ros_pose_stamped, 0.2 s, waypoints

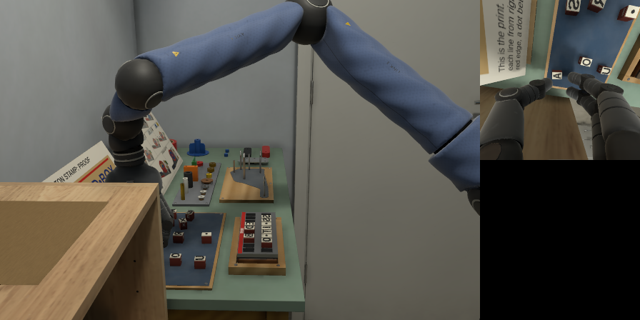R 778 -495 81, -7 2 -100, -97 24 7, 26, tips 0 -25 177, 15 23 178, -15 23 178. Base. Camera 875 384 523, -32 -90 -29, -94 34 -1
pose: {position: {x: 0.7782, y: -0.4947, z: 0.0807}, orientation: {x: 0.615, y: -0.788, z: -0.028, w: 0.023}}
gripper: {position: 0.0260}
thumb: {thumb_x: 0.0000, thumb_y: -0.0252, thumb_z: 0.1769}
index: {index_x: 0.0152, index_y: 0.0233, index_z: 0.1780}
middle: {middle_x: -0.0152, middle_y: 0.0233, middle_z: 0.1780}
base: {forward: 0.0000, left: 0.0000, turn_left: 0.000}

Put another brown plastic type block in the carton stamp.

pose: {position: {x: 0.7821, y: -0.4970, z: 0.0696}, orientation: {x: 0.618, y: -0.786, z: -0.019, w: 0.016}}
gripper: {position: 0.0262}
thumb: {thumb_x: 0.0000, thumb_y: -0.0253, thumb_z: 0.1770}
index: {index_x: 0.0152, index_y: 0.0238, index_z: 0.1781}
middle: {middle_x: -0.0152, middle_y: 0.0229, middle_z: 0.1778}
